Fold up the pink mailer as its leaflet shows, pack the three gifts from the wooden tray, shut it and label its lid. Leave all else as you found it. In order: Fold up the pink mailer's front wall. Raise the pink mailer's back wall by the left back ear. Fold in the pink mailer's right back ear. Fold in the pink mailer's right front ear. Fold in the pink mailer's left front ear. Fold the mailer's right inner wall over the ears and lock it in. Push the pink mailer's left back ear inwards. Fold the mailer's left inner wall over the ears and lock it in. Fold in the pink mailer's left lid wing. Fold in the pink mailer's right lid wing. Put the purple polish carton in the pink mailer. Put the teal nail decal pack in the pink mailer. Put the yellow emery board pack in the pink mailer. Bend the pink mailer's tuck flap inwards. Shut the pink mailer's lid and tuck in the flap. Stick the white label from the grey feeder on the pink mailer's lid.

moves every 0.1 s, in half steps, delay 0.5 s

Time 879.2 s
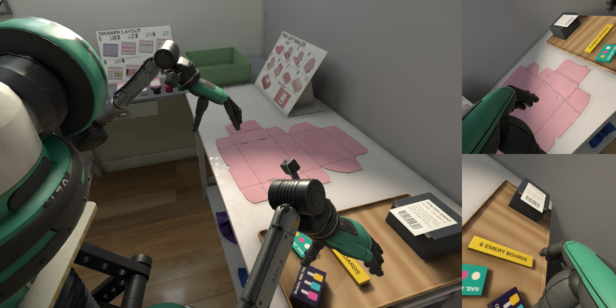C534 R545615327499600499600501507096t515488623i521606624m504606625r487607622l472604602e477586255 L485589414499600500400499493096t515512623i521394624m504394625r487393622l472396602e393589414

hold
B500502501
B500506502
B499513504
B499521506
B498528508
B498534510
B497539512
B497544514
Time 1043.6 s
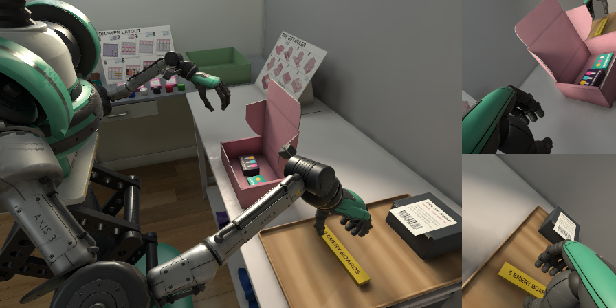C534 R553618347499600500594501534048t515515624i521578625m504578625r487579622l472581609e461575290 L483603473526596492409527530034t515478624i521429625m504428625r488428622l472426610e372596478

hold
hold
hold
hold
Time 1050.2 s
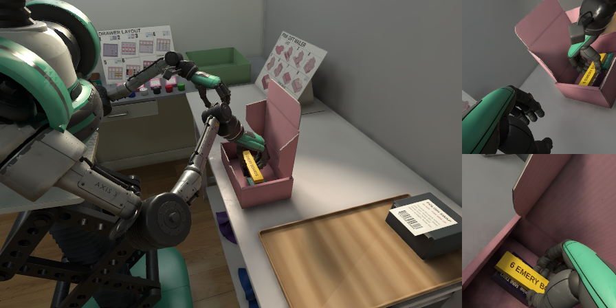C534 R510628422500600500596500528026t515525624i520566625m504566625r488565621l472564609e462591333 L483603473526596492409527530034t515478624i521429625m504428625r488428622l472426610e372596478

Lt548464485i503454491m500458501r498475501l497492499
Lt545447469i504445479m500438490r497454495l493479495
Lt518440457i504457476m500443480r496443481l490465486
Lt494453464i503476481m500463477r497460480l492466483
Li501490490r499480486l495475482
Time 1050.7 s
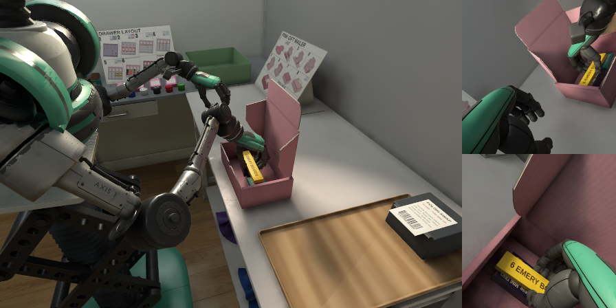C534 R510628422500600500596500528026t514525624i520566625m504566625r488566622l472564609e462592333 L483603473526596491409527530035t516477624i521428626m504428625r488428622l472426610e372596478

Lt489490494i501495495m501491492r499490491
Lt493497500r500493493l499494494
R500500500
Lt498499499
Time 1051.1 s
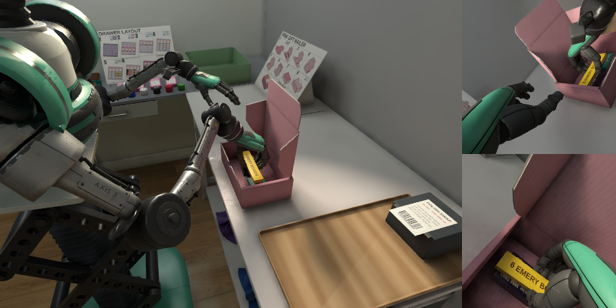C534 R510628422500600500596500528026t515525624i520566625m504566625r488566622l472564609e462592333 L483603473526596491409527530042t572423594i525368608m504366618r484380617l465403604e372596478

Li500500499l500500499
Ll500499498
R500500500 Li500500499l500500499
hold
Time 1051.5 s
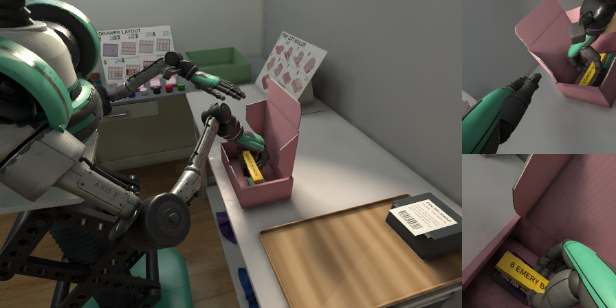C534 R510628422500600500596500528026t515525624i520566625m504566625r488566622l472564609e462592333 L483603473526596491409527530031t557397575i527356597m505347602r482357599l460378586e372596478

Ll500501501
hold
Li500500501
Rt501506499i500497499m500499500r500499500 L502492495500494500500
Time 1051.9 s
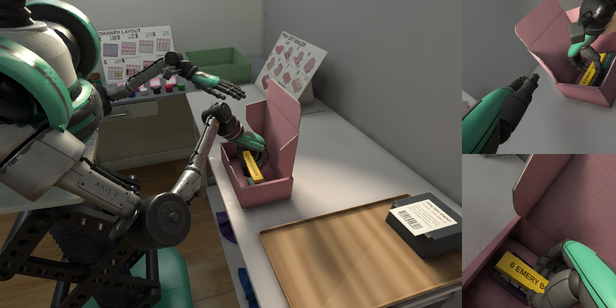C534 R510628422500600500596500528026t515525624i520566626m504566625r488566622l472564609e462591333 L483603473526596491409527530030t555396574i527357597m505346602r483355597l460377585e372596478

R501504497t500500499i500499500m500499500r500499500 L507476487499486498500
Rt500499500i500501500m500501500r500501500l500501500 L510462479499478498500
Rt500499500i500502500m500502500r500502500l500502500 L512458476499476498500
R499482498t500498500i500503500m500503500r500503500l500503500 L512458476499476498500
R496444497t500498500i500504500m500503500r500504500l500504500 L513460478499476498500
R489420488503498501500t500492500i500509500m500509500r500510500l500511500 L515458477502476499500
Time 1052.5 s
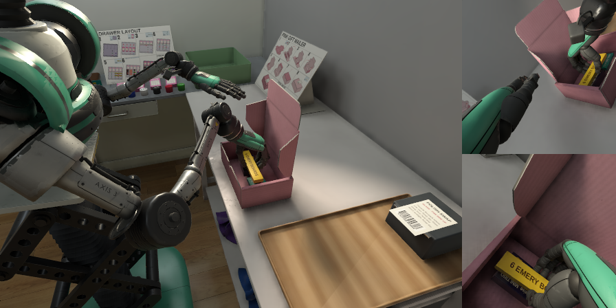C534 R510628422500600500596500528027t515525624i520567625m504567625r488566622l472564609e462591333 L483602472526596492408527528030t555396574i527356597m505347602r483355597l460377585e373596477

R477426469508492503500t500492500i500510500m500510500r500511500l500514500 L515458477502478499500
R473450442514484502500l500511500 L515460477499478498500
R475472421520478503500l500506500 L513458478499476498500
R480484407525474505500e466492362 L515458477501476497500
